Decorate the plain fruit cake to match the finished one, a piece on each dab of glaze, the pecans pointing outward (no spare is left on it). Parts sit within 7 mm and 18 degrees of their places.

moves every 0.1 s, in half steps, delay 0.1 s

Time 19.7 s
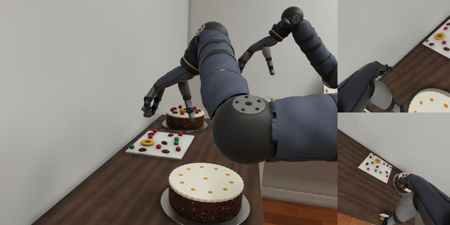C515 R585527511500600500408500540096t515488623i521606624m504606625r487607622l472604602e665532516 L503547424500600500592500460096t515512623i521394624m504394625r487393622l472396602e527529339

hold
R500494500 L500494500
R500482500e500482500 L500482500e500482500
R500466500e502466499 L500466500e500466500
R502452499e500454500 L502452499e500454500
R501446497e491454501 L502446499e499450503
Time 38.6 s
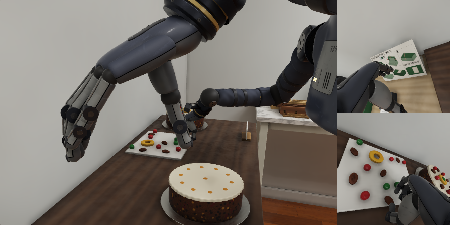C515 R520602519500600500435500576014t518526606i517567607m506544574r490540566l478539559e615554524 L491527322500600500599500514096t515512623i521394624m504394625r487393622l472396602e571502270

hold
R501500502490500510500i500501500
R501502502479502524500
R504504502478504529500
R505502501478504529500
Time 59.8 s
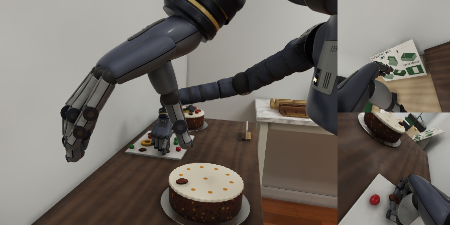C515 R499608500500600500477500403007t518531606i518561607m507543571r490540564l479539557e577541523 L491527322500600500599500514096t515512623i521394624m504394625r487393622l472396602e571502270

R506460490t500503499m500500497l500500498
R510450478i501496498m500500497r500501498l500501498e517476522
R519442461500502500500m500501498r500501498
R530440444
R539444427
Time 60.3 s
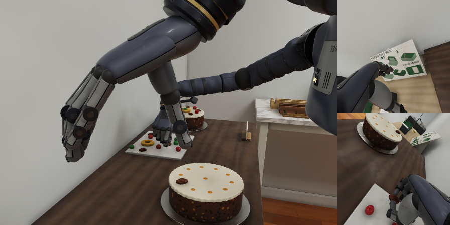C515 R501597495500600500476500403005t518532606i518561608m507544567r490541560l478540554e581536527 L491527322500600500599500514096t515512623i521394624m504394625r487393622l472396602e571502270

R542452418
R546460411
R546468408
R548474407500502500500
R547480406
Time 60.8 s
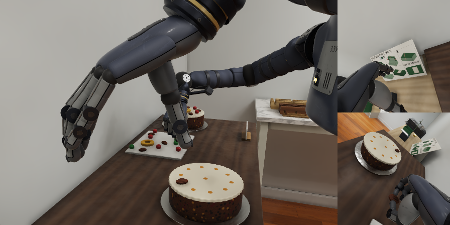C515 R513585473500600501476501403006t518532606i518561608m507544567r490541559l478541554e586534531 L491527322500600500599500514096t515512623i521394624m504394625r487393622l472396602e571502270

R549484405
R549488405e484510488
R549490405e477512484
R547492406
R549496405499502498500
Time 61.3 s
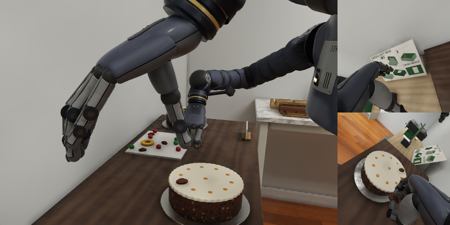C515 R526580447500600501475501403006t518532606i518561608m507544567r490541559l478541554e583536528 L491527322500600500599500514096t515512623i521394624m504394625r487393622l472396602e571502270

R551502404
R548506403
R546508411498500501500
R540512421
R532518440
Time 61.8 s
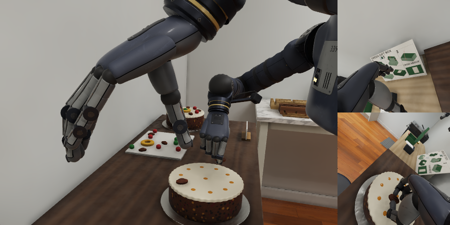C515 R539581420500600500474500403006t518532606i518561608m507544567r490541559l478541554e572548514 L491527322500600500599500514096t515512623i521394624m504394625r487393622l472396602e571502270

R521520460t501501499i501495497r500501499l500500499
R511516480
R503508494
hold
R501500502500502500500
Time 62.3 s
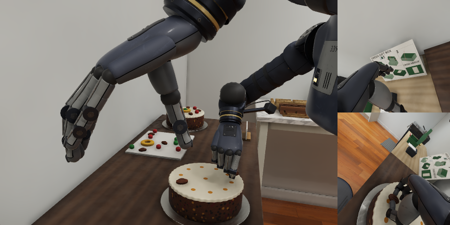C515 R543585412500600500474500403006t519532606i518561608m507544567r490542559l478541553e571552510 L491527322500600500599500514096t515512623i521394624m504394625r487393622l472396602e571502270

hold
hold
R500512500500498500500
R500524500500496500500
R500526500
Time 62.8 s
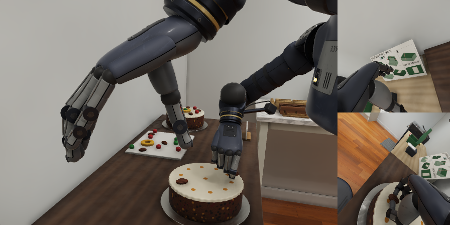C515 R543587412500600500474500403006t519532606i518561608m507544567r490542559l478541553e572553510 L491527322500600500599500514096t515512623i521394624m504394625r487393622l472396602e571502270

R500522500t499501500
R500514500
R500508500
R501504502
hold
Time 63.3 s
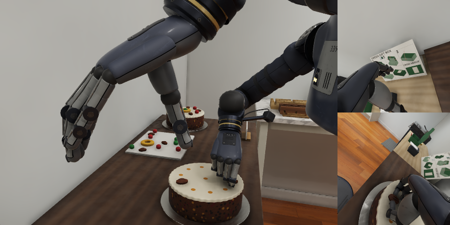C515 R543591412500600500475500403006t519531607i518560608m507544567r490542559l478541553e573554510 L491527322500600500599500514096t515512623i521394624m504394625r487393622l472396602e571502270

hold
hold
R500502500i500498499
Rt501500500i500499500
Rt500498500i500502500
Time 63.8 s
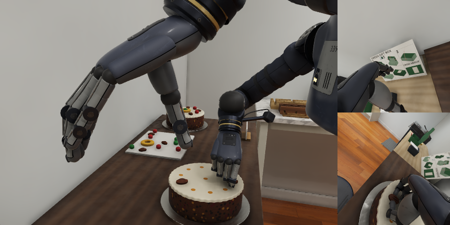C515 R543591412500600500475500403006t518531607i518561608m507544567r490542559l478541553e573554510 L491527322500600500599500514096t515512623i521394624m504394625r487393622l472396602e571502270

R500500500t500496501i500503500
R500494500t500495500i500504500
R498486501t499495500i499506500m500500502r500500502l500500502
R497472506500502500500t499498499m500499504r500500503l500500503
R494460517500506500500m500499505r500500504l500500503
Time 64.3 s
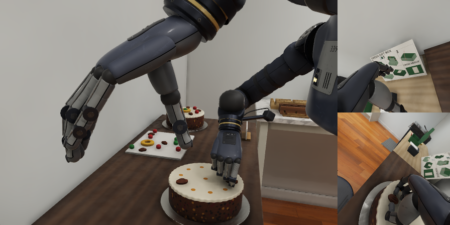C515 R543590412500600500475500403014t519526607i518565608m507544567r490542559l478540553e573553510 L491527322500600500599500514096t515512623i521394624m504394625r487393622l472396602e571502270

R484452537500510500500m500500505
R476454558500512500500r500500502l500500502
R467462579500512500500r500500502
R463474591500510500500
R459486597500510500500l501500501
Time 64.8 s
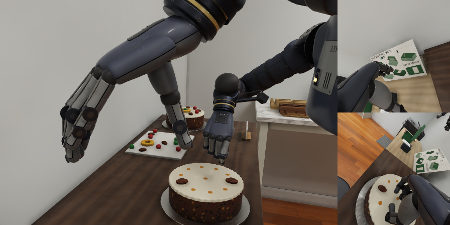C515 R538579424500600500467500406015t518526606i517568608m507544573r490542563l478540557e575545519 L491527322500600500599500514096t515512623i521394624m504394625r487393622l472396602e571502270

R459494600500512500500r500499501
R459500600500512500500
R459504597500512500500r500499501l500499501
R459510597500512500500r500499501
R459514597500512500500
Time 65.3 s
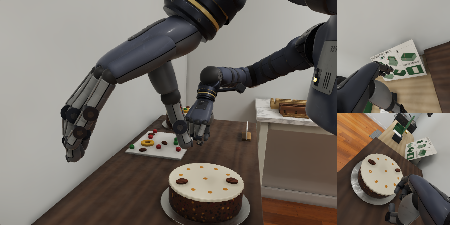C515 R527577451500600500457500410015t518526606i517568608m507544574r490541565l479540559e589534532 L491527322500600500599500514096t515512623i521394624m504394625r487393622l472396602e571502270

R459516597502512499500
R459518597502512499500
R459520597500512500500
R459522597500510500500
R459526597501510502500
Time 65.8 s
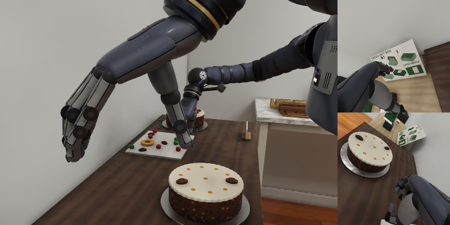C515 R515582480500600500446500416015t518526606i517568608m507544574r490540566l478539559e597529536 L491527322500600500599500514096t515512623i521394624m504394625r487393622l472396602e571502270

R460528595501512502500
R462530594500512500500e492500498
R462532594502512499500
R460536595503512501500
R462538589501512502500
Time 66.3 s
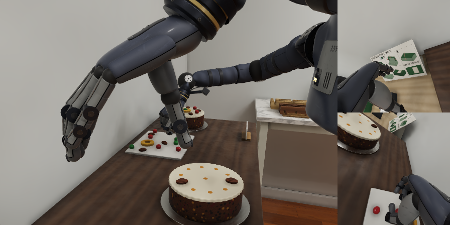C515 R505590506500600500438500422015t518526606i517568608m507544574r490540566l478539559e594531535 L491527322500600500599500514096t515512623i521394624m504394625r487393622l472396602e571502270

R466540577500512500500
R474538563500512500500
R483536542503510501500
R491528524503508501500
R496516509
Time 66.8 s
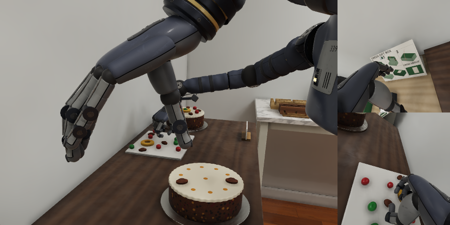C515 R498600522500600500431500428015t518526606i517568608m507544574r490540566l478539559e588535531 L491527322500600500599500514096t515512623i521394624m504394625r487393622l472396602e571502270

hold
hold
R500500500
R500502500
R500512500500498500500
R500522500500496500500
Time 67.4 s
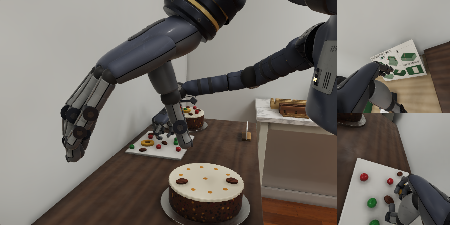C515 R497602523500600500429500429015t518526606i517568608m507544574r490540566l478539559e588536531 L491527322500600500599500514096t515512623i521394624m504394625r487393622l472396602e571502270

R500526500500496500500
R500522500
R502516499
R502510499
R500504500
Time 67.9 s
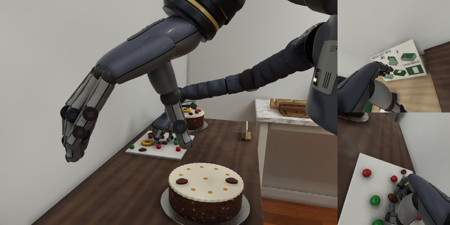C515 R498608523500600500431500428015t518526606i517568608m507544574r490540566l478539559e586538528 L491527322500600500599500514096t515512623i521394624m504394625r487393622l472396602e571502270

hold
hold
Rt500505500i501495500
hold
Ri500495500
Rt500502500i500495500
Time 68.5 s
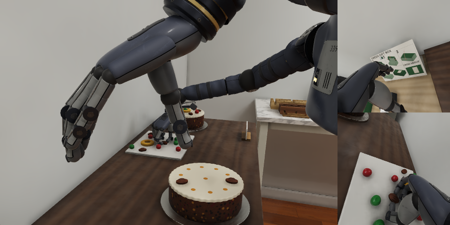C515 R497608523500600500431500428009t518530606i518564608m507544574r490540566l478539559e586539528 L491527322500600500599500514096t515512623i521394624m504394625r487393622l472396602e571502270

Ri500495500
Rt500498500i500499500
Rt500500499i500499499m500500499r500500499l501500499
Rt500502498m500500497r500500497l501500497
R500496500t500504499i500497499
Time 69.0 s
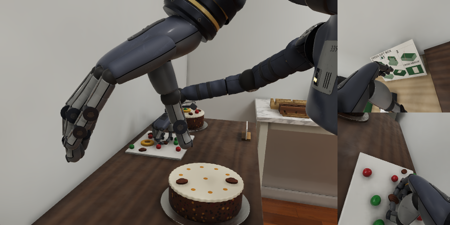C515 R497608523500600500431500428008t518529606i518561608m507544573r490540566l478539559e586538528 L491527322500600500599500514096t515512623i521394624m504394625r487393622l472396602e571502270

R501486497m500500497r500500497
R502472492m500500497r500500497l500500498
R503460482500502500500i501496498m500500497
R508452465500504500500m500500497r500501498l500501498
R512448445500506500500e527470523
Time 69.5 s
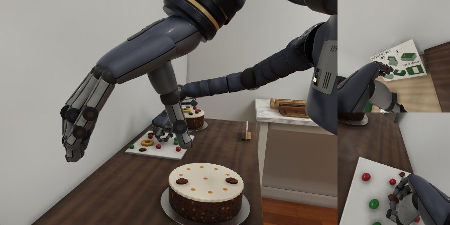C515 R498601521500600501430501428006t518531606i518561608m507544568r490540561l479540555e589535531 L491527322500600500599500514096t515512623i521394624m504394625r487393622l472396602e571502270

R517448425500506500500
R520450410498506501500r500501499
R521458400498506501500
R522464395499506498500
R521470393499506498500
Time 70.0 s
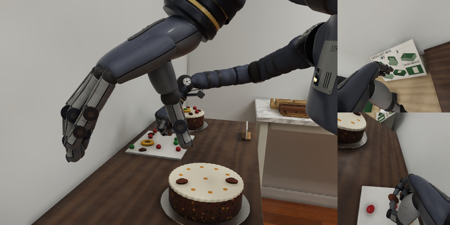C515 R502590501499600501427500432006t518532606i518561608m507544567r490541560l479540554e594530535 L491527322500600500599500514096t515512623i521394624m504394625r487393622l472396602e571502270

R521474393
R522478390498504501500
R524482389498506501500
R524486389499506498500
R522490390499506498500e456526472
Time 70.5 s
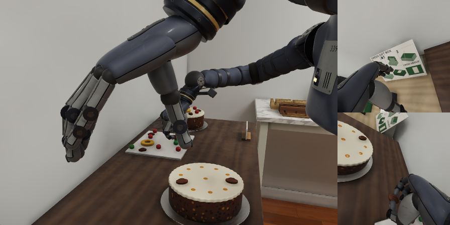C515 R508583472499600501424500435006t518532606i518561608m507544567r490541560l479540554e591532533 L491527322500600500599500514096t515512623i521394624m504394625r487393622l472396602e571502270

R522492390500506500500
R522496390500506500500
R522502395500506500500
R520506407500506500500
R515512429500506500500
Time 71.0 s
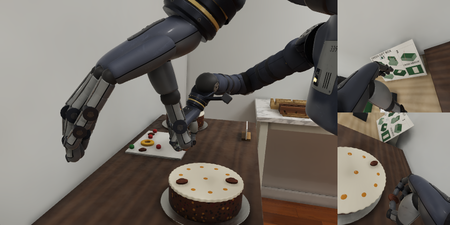C515 R514582440500600501420500440006t518532606i518561608m507544567r490541559l479540554e576544520 L491527322500600500599500514096t515512623i521394624m504394625r487393622l472396602e571502270

R508516454
R507516475500504500500
hold
hold
hold
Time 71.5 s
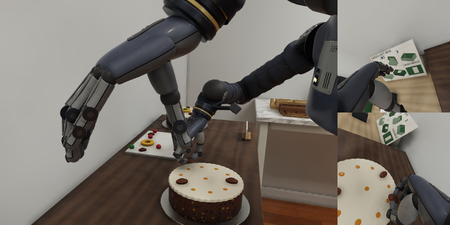C515 R516585431500600501418501443006t518532606i518561608m507544567r490541559l479540554e574549515 L491527322500600500599500514096t515512623i521394624m504394625r487393622l472396602e571502270

hold
R499512498
R499524498
R500526500
R500522500
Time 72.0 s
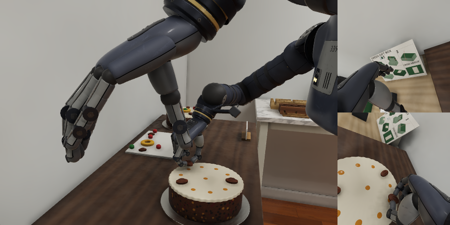C515 R516588431500600501418500443006t518532606i518561608m507544567r490541559l479540554e575550514 L491527322500600500599500514096t515512623i521394624m504394625r487393622l472396602e571502270

R500516500
R500510500
hold
hold
hold
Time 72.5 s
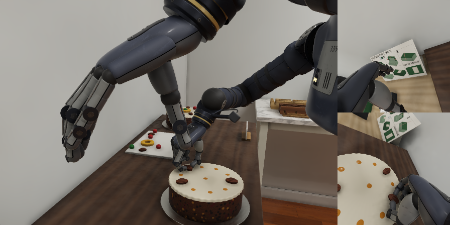C515 R516591431500600501418500443006t518532606i518561608m507544567r490541559l479540554e576551514 L491527322500600500599500514096t515512623i521394624m504394625r487393622l472396602e571502270

R502502499t500501499i500498499
Rt500499500i500499500
Rt500498500i500502500
R500498500t500497500i500503500
R501492502500502500500t500496501i500504500
R499484503t499493500i499508500m500500502r500500502l500500501
R497472506500504500500t499491501i499510500m500499505l500500502
R493460511500508500500m500500506l500500503
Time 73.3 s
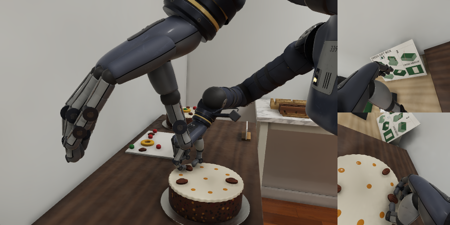C515 R516589431500600501417500444016t517525607i518568608m507544568r490541560l479540554e575550514 L491527322500600500599500514096t515512623i521394624m504394625r487393622l472396602e571502270

R483452531500512500500t499497500r500500502
R472452551500514500500m499500503
R460464571500516500500r499500502l500500502
R453480587500516500500r499500502
R450496594500514500500
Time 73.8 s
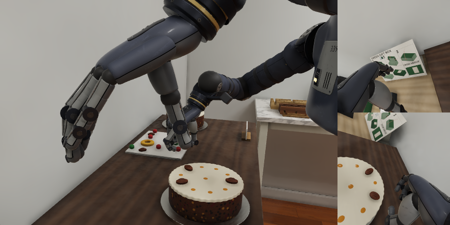C515 R510578441500600501412500453024t516520607i517574608m506543574r490541563l478540557e575545519 L491527322500600500599500514096t515512623i521394624m504394625r487393622l472396602e571502270

R450506594500514500500r500500502l500499501e522472531
R449516592500516500500e518478524
R449522592500516500500r500499501
R450528589500516500500r500499501l501499500
R452532588501514502500
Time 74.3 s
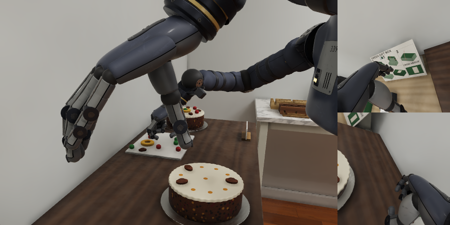C515 R497581466501600500406501466024t516520607i517574608m506543574r490541566l478539559e581539526 L491527322500600500599500514096t515512623i521394624m504394625r487393622l472396602e571502270

R453536587501514502500l501500500
R453538587501516502500
R454542584500516500500
R455546582500516500500
R460546571501516502500
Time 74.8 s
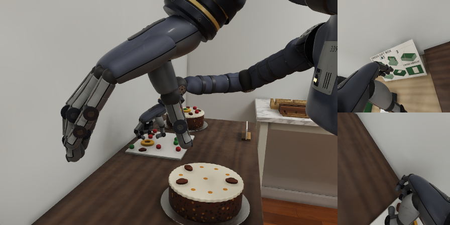C515 R484591490501600500402501480024t516520607i517574608m506543574r490540566l479539559e581539526 L491527322500600500599500514096t515512623i521394624m504394625r487393622l472396602e571502270

R469544557501514502500
R479536540501514502500
R488528523501512502500
R494516510
hold
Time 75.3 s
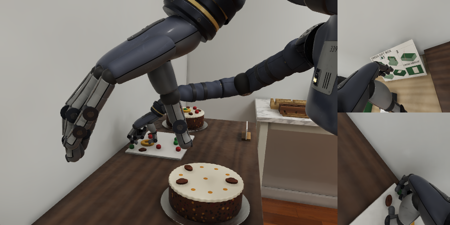C515 R476601504500600500400500492024t516520607i517574608m506543574r490540566l479539559e578542523 L491527322500600500599500514096t515512623i521394624m504394625r487393622l472396602e571502270

hold
hold
R502510499500502500500
R502522499500506500500
R499526498
R500524500
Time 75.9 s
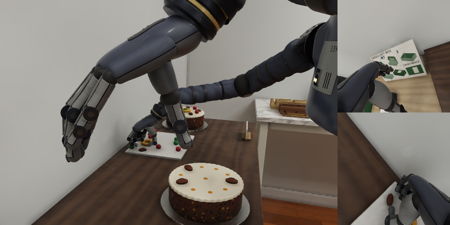C515 R476604504500600500400500495024t516520607i517574608m506543574r490540566l479539559e578543522 L491527322500600500599500514096t515512623i521394624m504394625r487393622l472396602e571502270

R500516500
R500510500
hold
Ri499500500
hold
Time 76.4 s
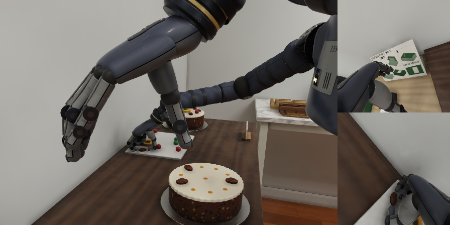C515 R476608504500600500400500496023t516520607i517574608m506543574r490540566l479539559e577545520 L491527322500600500599500514096t515512623i521394624m504394625r487393622l472396602e571502270

hold
Rt501506500i501495500
hold
Ri501495500
Ri500495500
Rt500498499i500499499
Rt500500499i500498499m500500498r500500498l500500498
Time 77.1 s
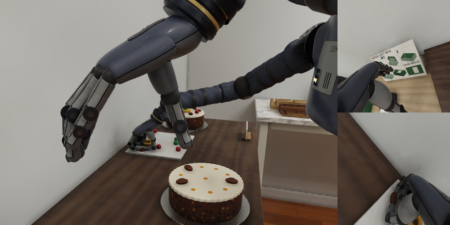C515 R476608504500600500400500496016t517525607i517568608m506543574r490540566l479539559e577545520 L491527322500600500599500514096t515512623i521394624m504394625r487393622l472396602e571502270

R500496500m501500497r500500497
R502486499500498500500t500503499i500497500l501500497
R503472494500494500500m500500497r500500497
R506458487500486500500t500503499i500497499m500500497r500500497l501501498e503476517
R513448474500478500500i500496499m500500497l500501498
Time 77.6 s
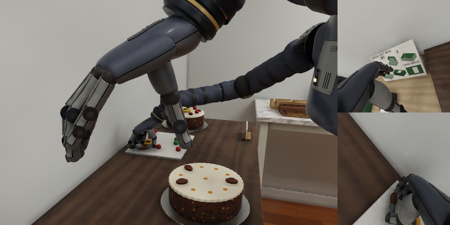C515 R477605503500600501400500494015t517525606i517567608m507543571r490540563l479539557e578544521 L491527322500600500599500514096t515512623i521394624m504394625r487393622l472396602e571502270

R522442457500470500500i501496499m500500497r500501498
R532444435500466500500m500501498r500501498l500501498
R539448420499466498500
R545456409499466498500
R547462406499466498500
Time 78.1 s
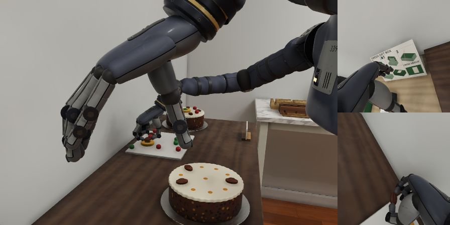C515 R483591490500600501405500468015t517526606i518567608m506544567r490541560l479541554e580538526 L491527322500600500599500514096t515512623i521394624m504394625r487393622l472396602e571502270

R548468403499466498500
R547474401499466498500
R549480400499464498500
R549484400499464498500
R549486400500466500500e477506484
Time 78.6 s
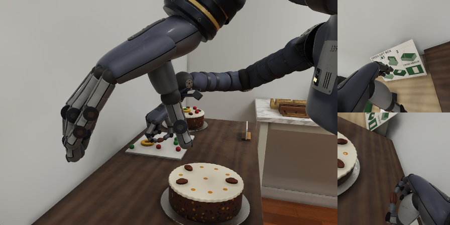C515 R496583464500600501420501439015t517526606i518567608m506544567r490541559l479541553e579538525 L491527322500600500599500514096t515512623i521394624m504394625r487393622l472396602e571502270

R550488399500466500500e472506479
R550490399499466498500
R550494399499466498500
R549496400497466499500
R549498400498466501500
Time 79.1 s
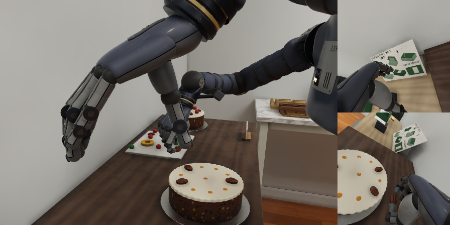C515 R510580434500600501446501416015t517526606i518567608m506544567r490541559l479541553e569542516 L491527322500600500599500514096t515512623i521394624m504394625r487393622l472396602e571502270

R550502399500466500500
R550506399500466500500
R547510406500466500500
R541514419499466498500
R531516438499468498500
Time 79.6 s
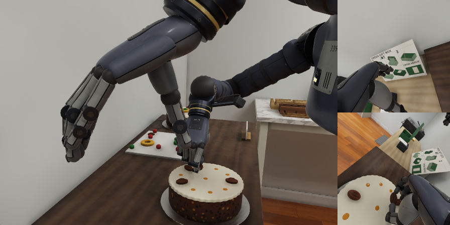C515 R522581410499600501473501404015t517526606i518567608m506544567r490541559l479541553e560546504 L491527322500600500599500514096t515512623i521394624m504394625r487393622l472396602e571502270

R520518458500472500500
R512516477500480500500
hold
hold
hold
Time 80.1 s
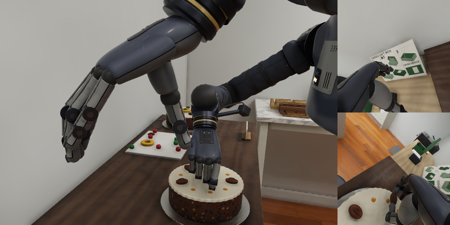C515 R527585399500600501494501400015t517526606i518567608m506544567r490541559l479541553e556548496 L491527322500600500599500514096t515512623i521394624m504394625r487393622l472396602e571502270

hold
R500512500498512501500
R500522500500520500500
R501526502500516500500
R501520502500508500500
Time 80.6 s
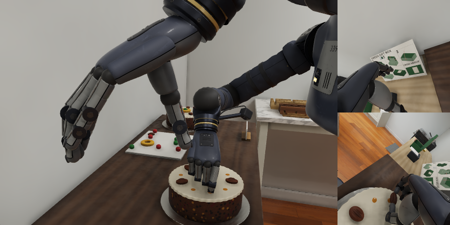C515 R527587399500600501486501401015t517526606i518567608m506544567r490541559l479541553e557550496 L491527322500600500599500514096t515512623i521394624m504394625r487393622l472396602e571502270

R501516502500504500500
R500510500
hold
hold
Rt500501500i500496498r500501499
